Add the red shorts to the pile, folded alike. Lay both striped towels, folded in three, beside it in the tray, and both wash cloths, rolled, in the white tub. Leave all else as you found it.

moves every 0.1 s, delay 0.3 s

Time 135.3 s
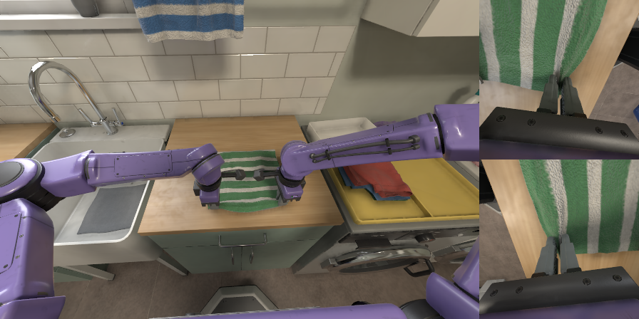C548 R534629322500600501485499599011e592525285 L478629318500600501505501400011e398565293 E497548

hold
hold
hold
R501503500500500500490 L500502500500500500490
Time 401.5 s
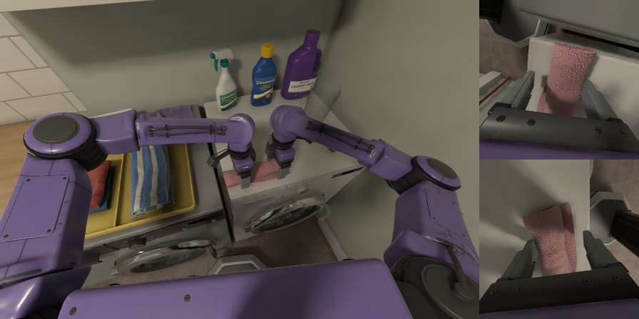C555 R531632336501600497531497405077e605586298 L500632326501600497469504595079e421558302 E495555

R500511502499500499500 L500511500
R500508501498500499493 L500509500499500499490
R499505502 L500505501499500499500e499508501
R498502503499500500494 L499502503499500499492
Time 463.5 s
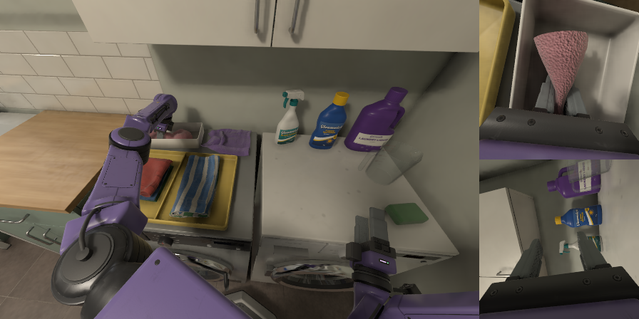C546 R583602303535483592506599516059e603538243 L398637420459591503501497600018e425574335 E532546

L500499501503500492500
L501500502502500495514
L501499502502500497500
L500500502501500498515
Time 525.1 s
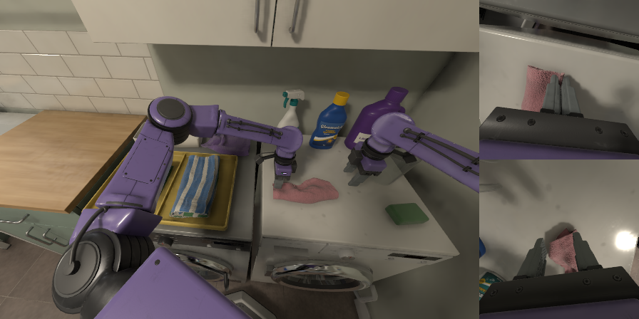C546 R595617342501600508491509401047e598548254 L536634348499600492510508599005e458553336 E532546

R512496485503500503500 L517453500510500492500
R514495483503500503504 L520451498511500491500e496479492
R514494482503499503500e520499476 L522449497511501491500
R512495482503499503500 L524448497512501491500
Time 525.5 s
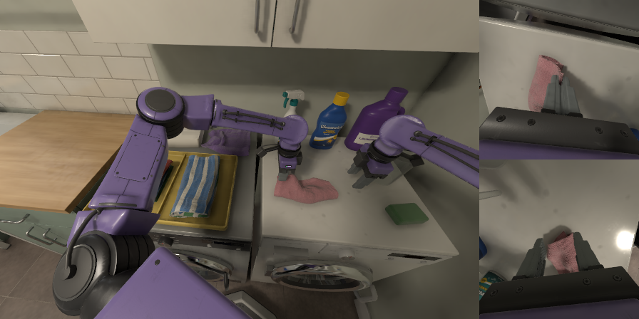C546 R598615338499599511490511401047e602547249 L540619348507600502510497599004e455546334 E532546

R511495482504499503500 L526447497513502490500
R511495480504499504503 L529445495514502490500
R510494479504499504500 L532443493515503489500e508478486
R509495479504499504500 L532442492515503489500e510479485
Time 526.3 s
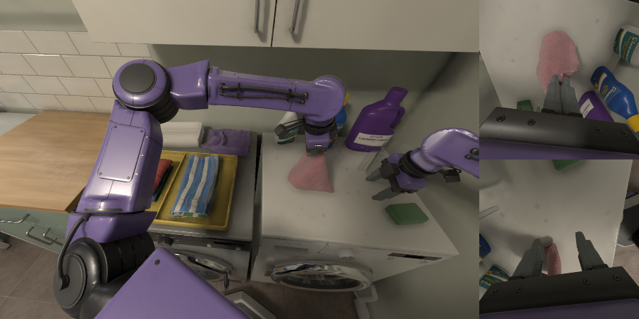C546 R606612327491598520491519402054e614545232 L557585346528592529510467594004e458531326 E532546

R501498495 L509460497509502495500
R500499497500499503500 L506469498507501497500
L503481499
hold
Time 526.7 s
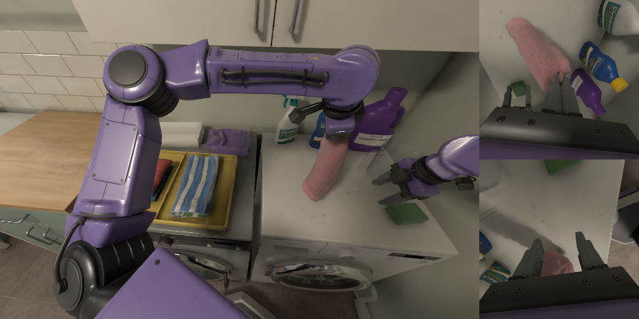C546 R607611323487597522491521403057e617546228 L563568344536584540509454589004e459526321 E532546

hold
hold
hold
hold
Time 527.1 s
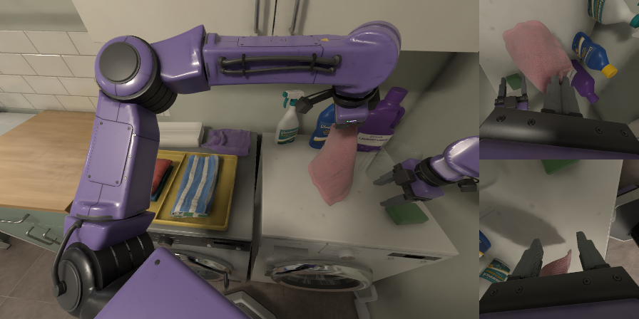C546 R607611323485596522491521403057e617547228 L564561344538582543509450586004e460524320 E532546

hold
hold
hold
hold
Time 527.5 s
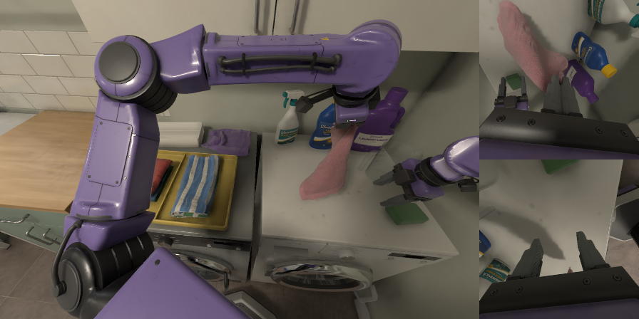C546 R607611323485596522491521403057e617547228 L564561344538582543509450586004e460524320 E532546

hold
hold
hold
hold
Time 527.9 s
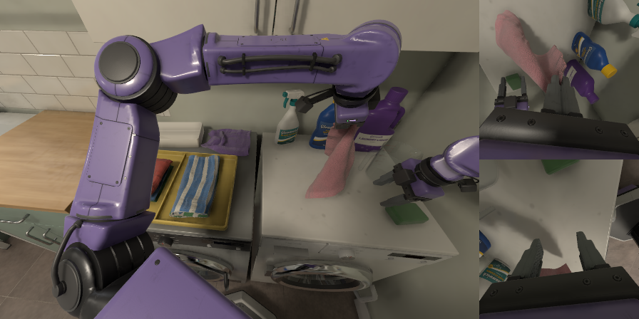C546 R607611323485596522491521403057e617547227 L564562344538582543509450586004e460524320 E532546

hold
hold
hold
hold
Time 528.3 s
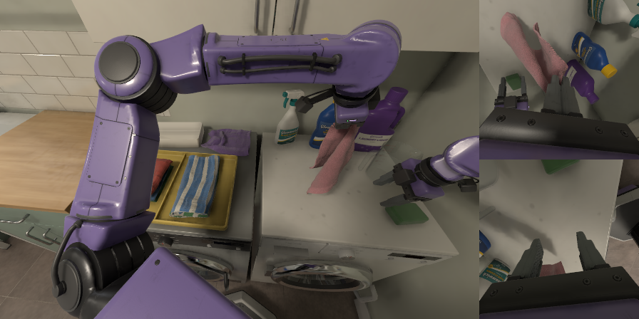C546 R607611323485596522491521403057e617547227 L564562344538582543509450586004e460524320 E532546

hold
hold
hold
hold
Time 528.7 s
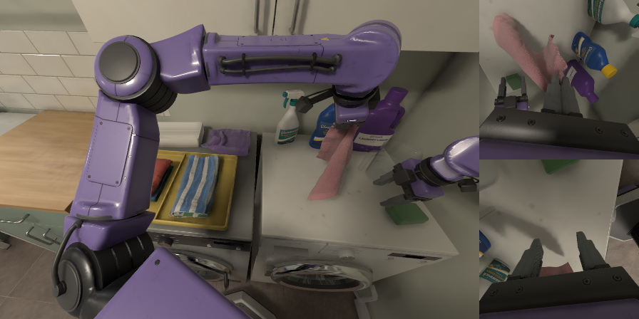C546 R607611323485596522491521403057e617547227 L564562344538582543508450586004e460524320 E532546

hold
hold
hold
hold
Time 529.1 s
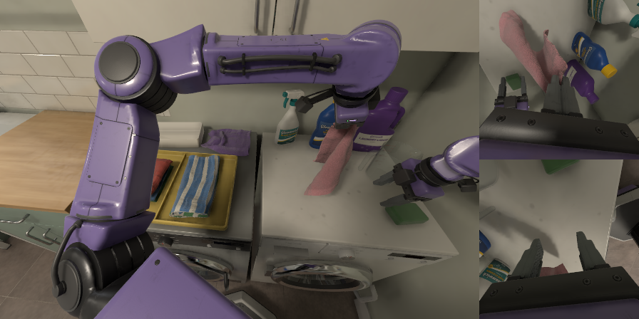C546 R607611323485596522491521403057e617547227 L564562344538582543509450586004e460524320 E532546

hold
hold
hold
hold
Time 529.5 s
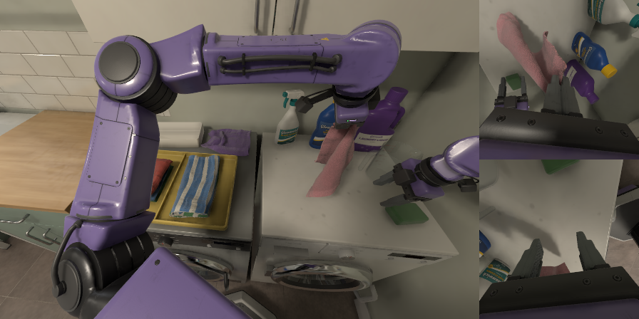C546 R607611323485596522491521403057e617547227 L564562344538582543509450586004e460524320 E532546

hold
hold
hold
hold
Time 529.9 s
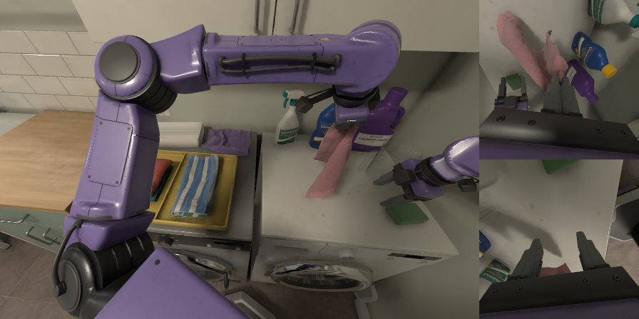C546 R607611323485596522491521403057e617547227 L564562344538582543509450586004e460524320 E532546

hold
hold
hold
hold
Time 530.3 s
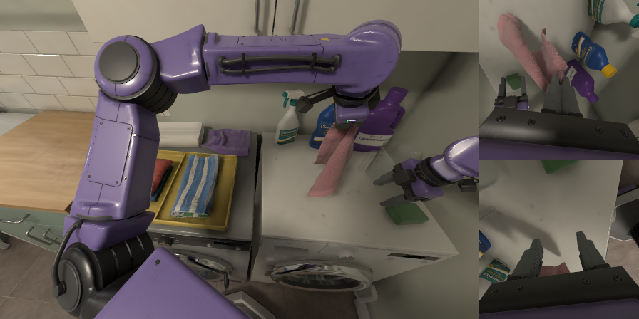C546 R607611323485596522491521403057e617547227 L564562344538582543509450586004e460524320 E532546

hold
hold
hold
hold
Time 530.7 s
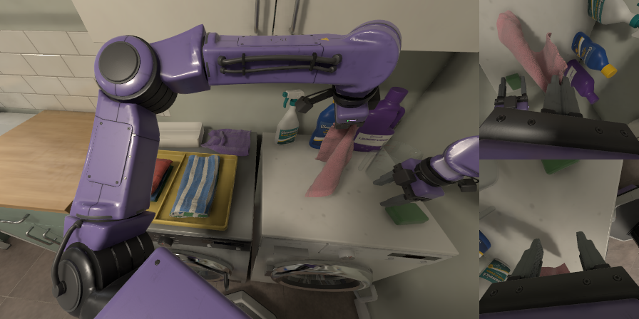C546 R607611323485596522491521403057e617547227 L564562344538582543509450586004e460524320 E532546

hold
hold
hold
hold
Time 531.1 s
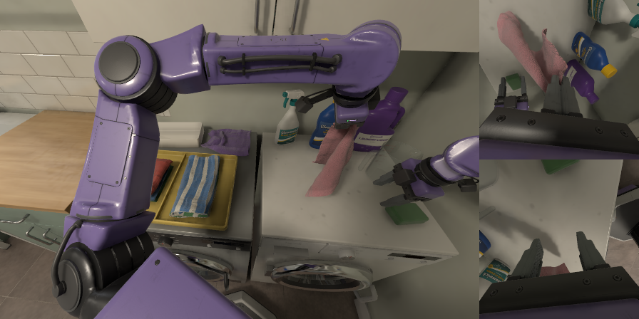C546 R607611323485596522491521403057e617547227 L564562344538582543509450586004e460524320 E532546

hold
hold
hold
hold
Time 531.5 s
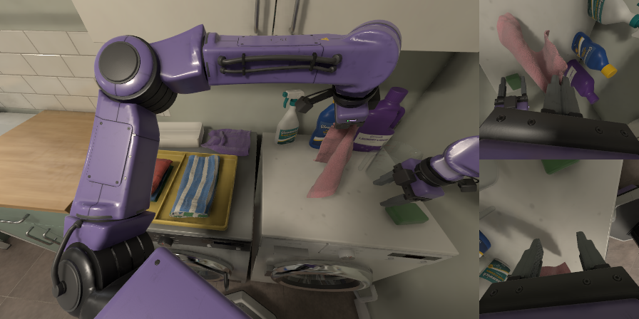C546 R607611323485596522491521403057e617547227 L564562344538582543509450586004e460524320 E532546

hold
hold
hold
hold
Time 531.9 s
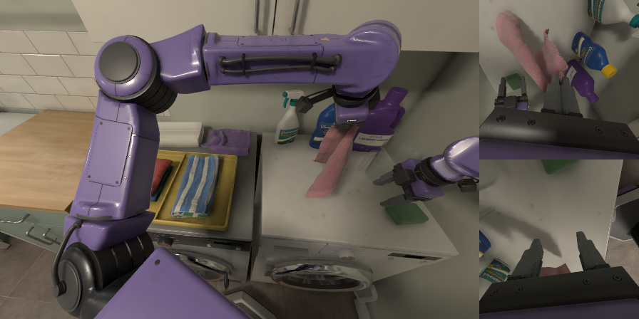C546 R607611323485596522491521403057e617547227 L564562344538582543509450586004e460524320 E532546

hold
hold
hold
hold
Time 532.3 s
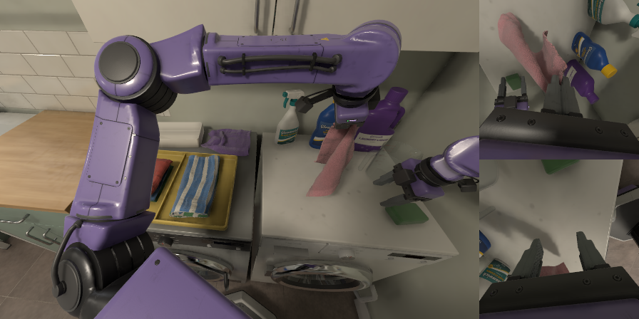C546 R607611323485596522491521403057e617547227 L564562344538582543509450586004e460524320 E532546

hold
hold
hold
hold
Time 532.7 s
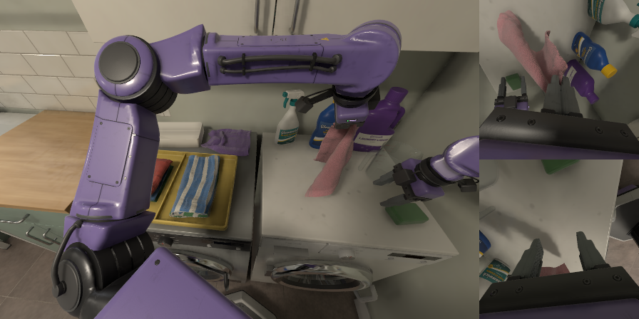C546 R607611323485596522491521403057e617547227 L564562344538582543509450586004e460524320 E532546

hold
hold
hold
hold
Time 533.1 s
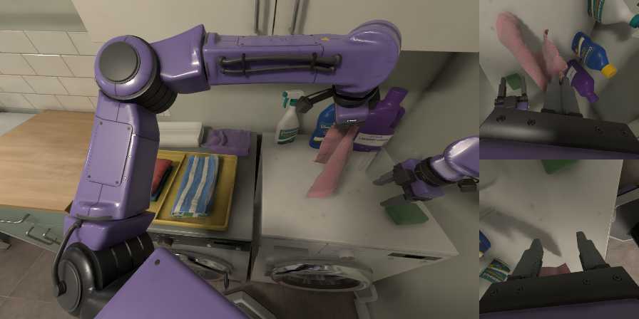C546 R607611323485596522491521403057e617547227 L564562344538582543509450586004e460524320 E532546

hold
hold
hold
hold
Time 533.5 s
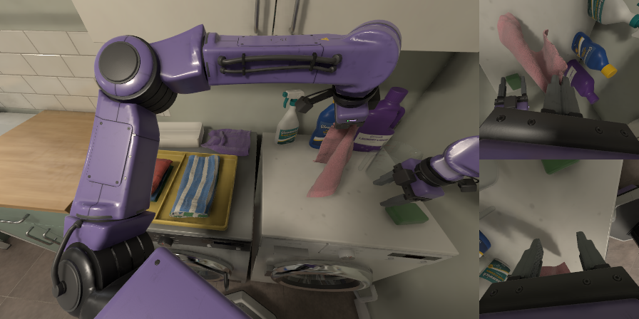C546 R607611323485596522491521403057e617547227 L564562344538582543509450586004e460524320 E532546

hold
hold
hold
hold
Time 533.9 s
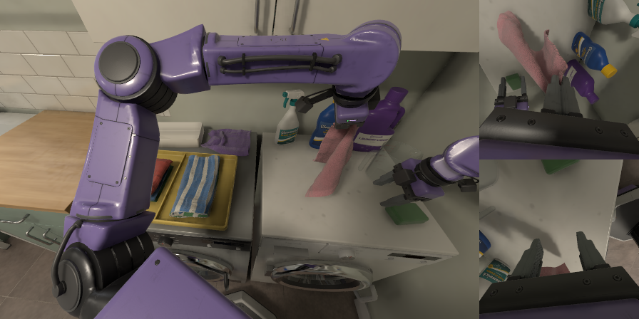C546 R607611323485596522491521403057e617547227 L564562344538582543509450586004e460524320 E532546

hold
hold
hold
hold
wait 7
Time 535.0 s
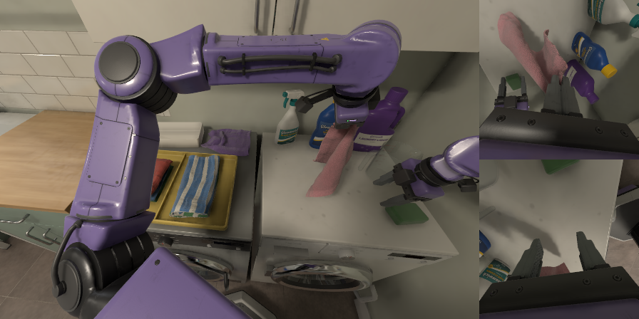C546 R607611323485596522491521403057e617547227 L564562344538582543509450586004e460524320 E532546

hold
hold
hold
hold
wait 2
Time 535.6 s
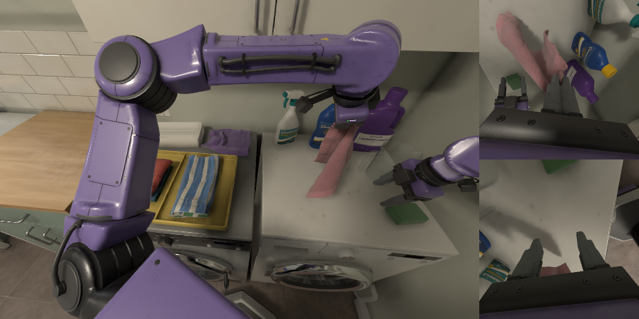C546 R607611323485596522491521403057e617547227 L564562344538582543509450586004e460524320 E532546

hold
hold
hold
R499499500501499503500
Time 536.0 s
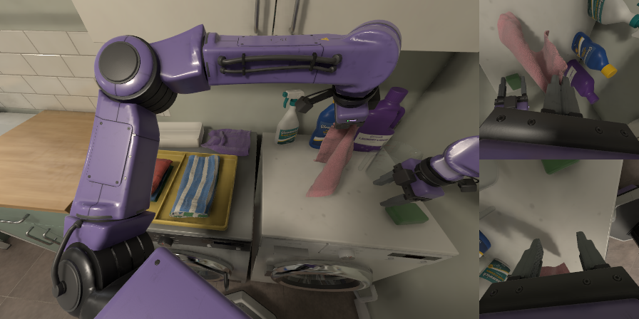C546 R607611323485596522491521403057e617547227 L564562344538582543509450586004e460524320 E532546

R498497501502498507500
R496495502503497513500
R495494503504496518503
R494493504504495520500
R494493504505494521500
R494492504505494521500
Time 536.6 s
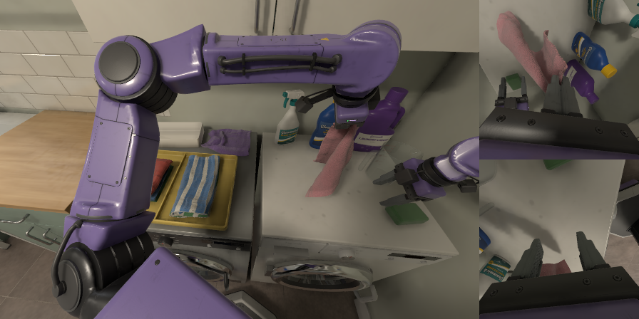C546 R606610323476594523491522403058e618549227 L564562344538582543508450586004e460524320 E532546

R494492504505494522500
R494492503505494522500
R494492503505494522503
R494491503505494521500
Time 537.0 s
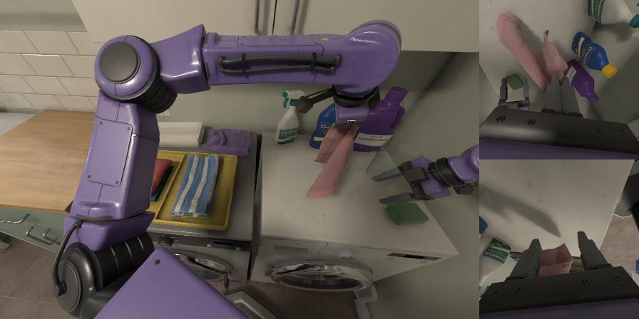C546 R604607325450583526492525404060e620556227 L564562344538582543509450586004e460524320 E532546

R494491503504494521500
R495491503504494521500
R495491503504494521500
R496492503504495518500
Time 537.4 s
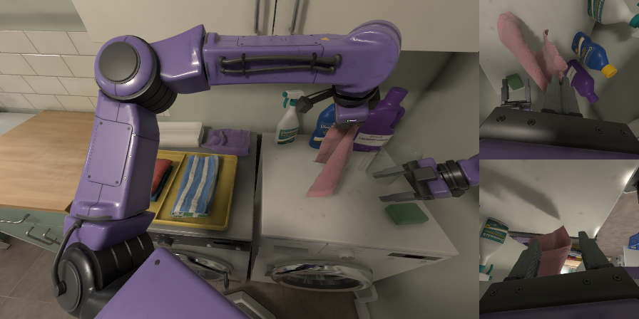C546 R602605326432568526492528404063e620562230 L564562344538582543508450586004e460524320 E532546

R497493502503496514503
R498495501502498509500
hold
hold
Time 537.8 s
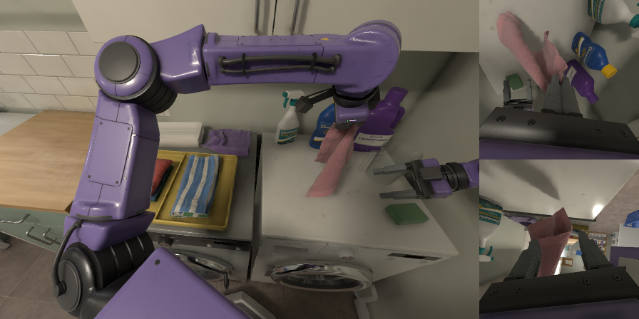C546 R600602327417550523492530405065e618568235 L564562344538582543509450586004e460524320 E532546

hold
hold
hold
hold
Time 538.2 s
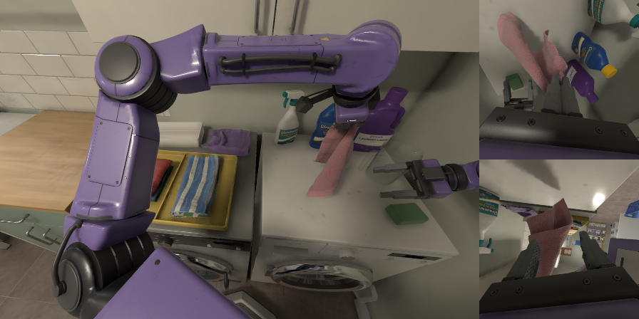C546 R600601327414545523491531405066e618569236 L564562344538582543509450586004e460524320 E532546

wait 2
R500500500500500499500 L498499501501504501500
R500501500500501498497 L497499503501507504500
R500501500499501496500 L494499506502512507500
R500501500499502494500 L492499507502516510500
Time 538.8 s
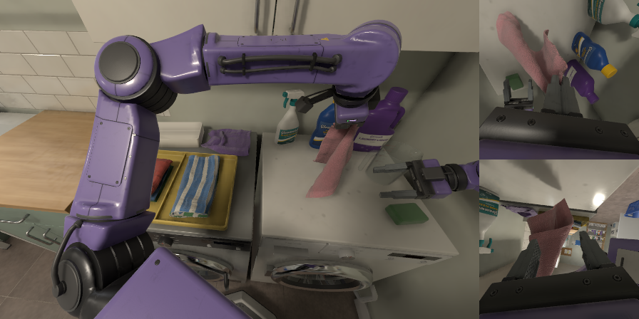C546 R600601327414545523491531405066e618569236 L564562344538582543509450586004e460524320 E532546

R501501499498502493500 L491499508503519511500
R502501499498502493500 L491498508503520512500e499510509
R502501498498502494500 L491499508503520512500e501510508
R502502499498502494500 L491499507502519512500e502509507
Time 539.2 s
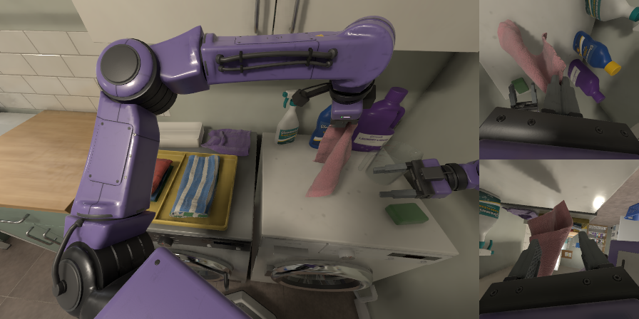C546 R600602327416549524491530405063e619567234 L562561345537584540525450583004e459526322 E532546

R502501499499502493500 L490499507502519512500e502508505
R503501499499502493500 L490498507502519512500
R503501498498502493500 L490499507503520512500
R503501498498502493500 L490499507503520512500
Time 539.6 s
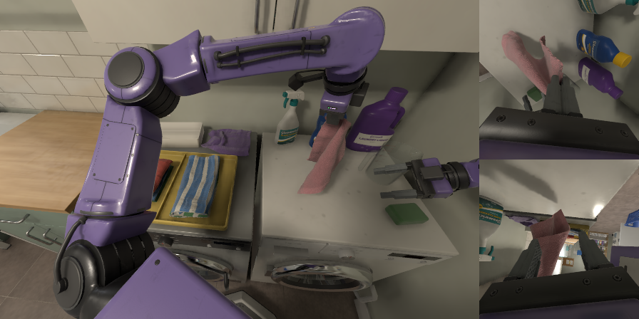C546 R601602326421557525491529405063e619565233 L559561348533588533552453572004e459529324 E532546

R503501498498502493500 L491499506504520512500
R503501498499502493500 L491499506506519511500
R504501497498502493500 L491499506508519510500
R504501497498502493500 L491498507510518509500
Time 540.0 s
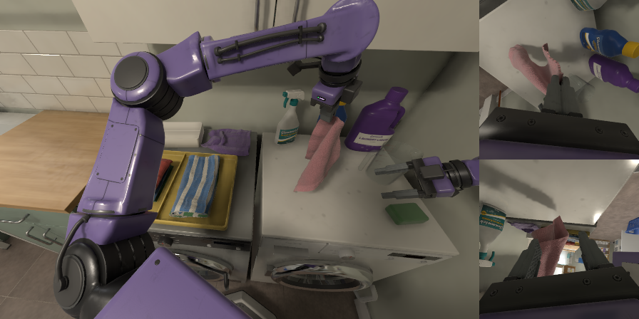C546 R602602326426562525491528404063e620562231 L556560350529591530570459559004e460531325 E532546

R505500497498502492500 L491497507510518509500
R505500497499502492497 L491497506511518508500e495505505
R506499496499502492500e502495493 L491498506511519508500
R507498496499502493500 L491498506511519508500
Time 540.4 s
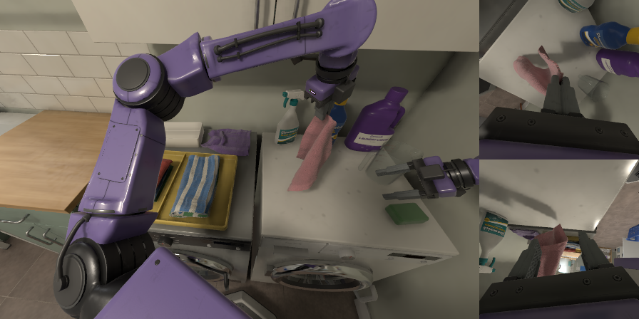C546 R603603325432569525491527404063e620559230 L553560353525591532585464538004e459531326 E532546

R507498496498502493500 L492498506511519508500
R507498496498502492500 L492498506511519508500
R507498496498503492500 L492498506511519508500
R507498495498502492500 L492498506511519508500
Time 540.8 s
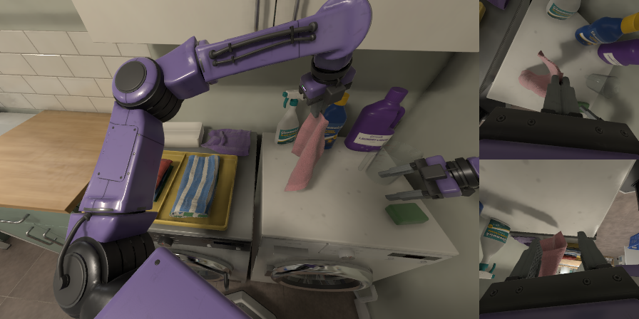C546 R606602324440575526491526404060e620558228 L550559355524589539595470512004e456533327 E532546

R508498495498502492500 L491498506511518509500
R509498494498502492500 L492498506511518508500
R509498494498502492500 L492498506511519506500e488511507
R509498494498502492497 L493498507511520504500e484515509
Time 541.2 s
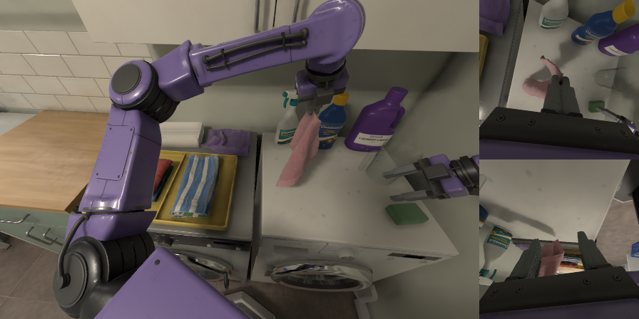C546 R608602322448581526491525404060e620555226 L547559357525586545597479488004e453535329 E532546

R508498494498502492500 L493499507511520502500e481517509
R508498494498502492500 L493499508511520501500e479517508
R509497493498502492500 L493499508511520500500e478518508
R510497492498502492500 L493498508511520500500e478519507
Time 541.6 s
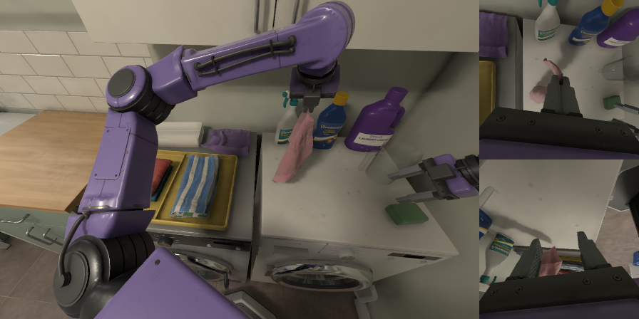C546 R611601320456586525491523403057e620552224 L545558359530582549593488464004e448539331 E532546

R510497491498502492500 L494498507511520500500
R510497491498502492500 L494498507510520500500
R509497492498501493500 L495499506509518500500
R507498493498501495500 L495499506507514500500
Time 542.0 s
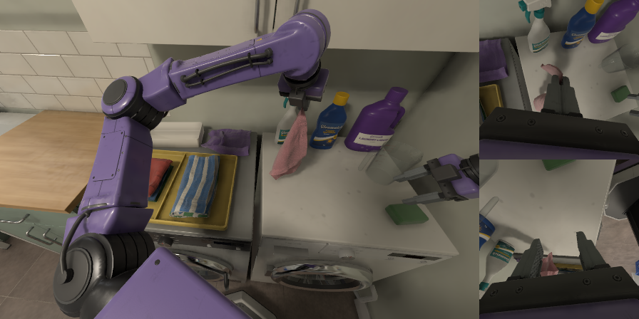C546 R614601318464590524491522403057e620550222 L543558362541575551582494443004e441545333 E532546

L497499503505509500500
R502500498
R501500499 L500500500
hold
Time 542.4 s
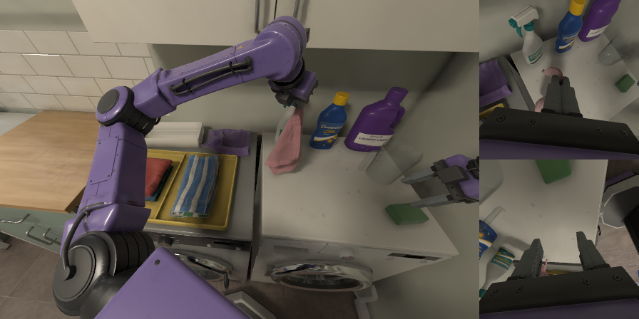C546 R617600316471593523491521403057e620548220 L541557363550571550572499430004e436549334 E532546

hold
hold
hold
hold
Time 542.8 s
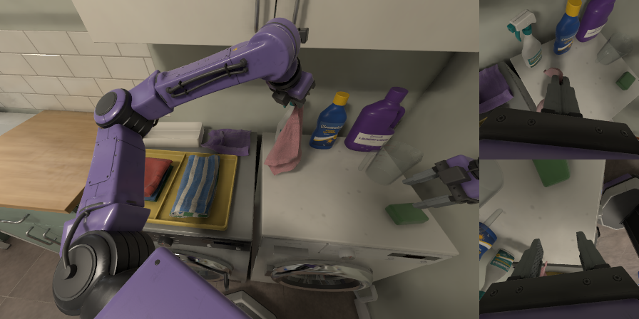C546 R617600315471593523491521403057e620548220 L541557364551570550570500428004e435550334 E532546

hold
hold
hold
hold
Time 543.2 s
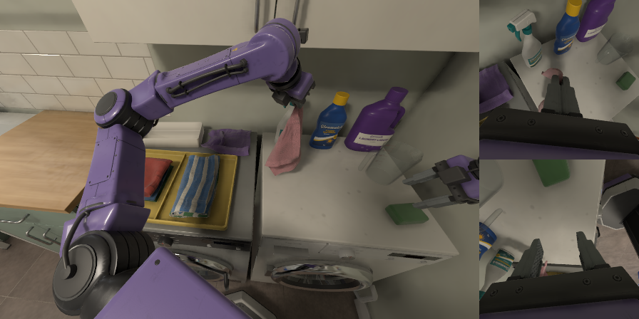C546 R617600315471593523491521403057e620548220 L541557364551570550570500429004e435550334 E532546

hold
hold
hold
hold
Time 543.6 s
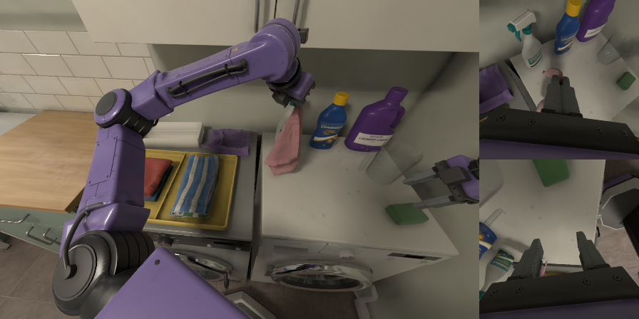C546 R617600315471593523491521403057e620548220 L541557364551570550570500429004e435550334 E532546

hold
hold
hold
hold
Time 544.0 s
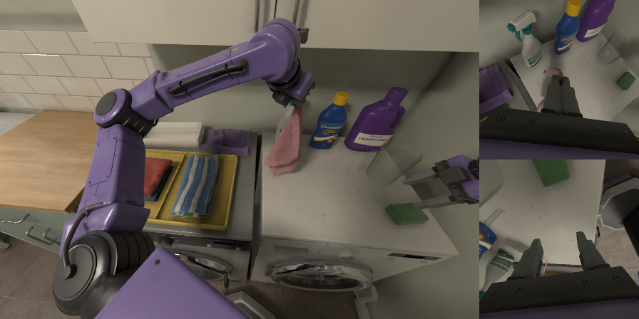C546 R617600315471593522491521403057e620548220 L541557364551570550570500429004e435550334 E532546

hold
hold
hold
hold
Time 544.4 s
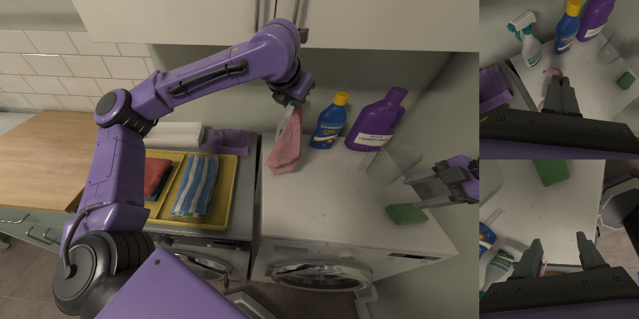C546 R617600315471593522491521403057e620548220 L541557364551570550570500429004e435550334 E532546

hold
hold
hold
hold
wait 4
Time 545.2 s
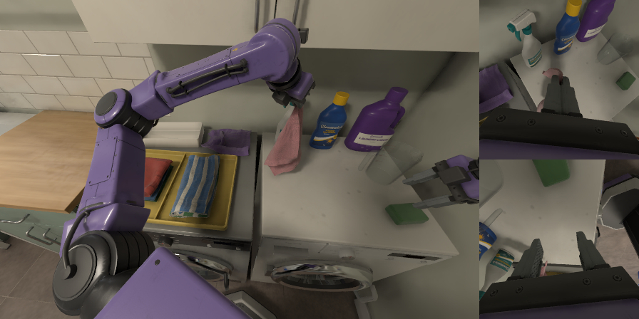C546 R617600315471593523491521403057e620548220 L541557364551570550570500429004e435550334 E532546

hold
R501498500 L501505499
R502497501 L503512499
R503495502 L506521497
R503493503 L510528496e504510504
R504491504 L513532493e507512505
R505490505501500499500 L516534490e509512505
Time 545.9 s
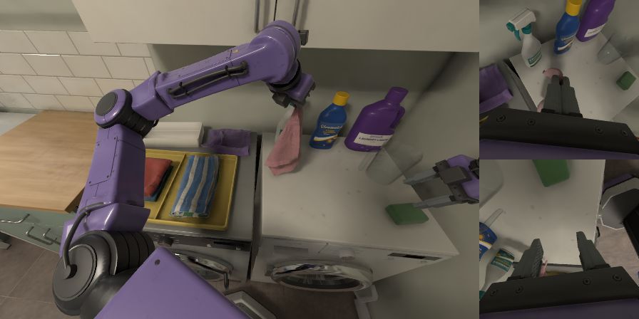C546 R618599316471593522491521403057e620548221 L542561363551570550570500429004e435550335 E532546

R505489506 L518534487e512511505
R505488507502500499500 L520534483
R505487507502500500500 L522534480
R506487507502500500500 L524534478
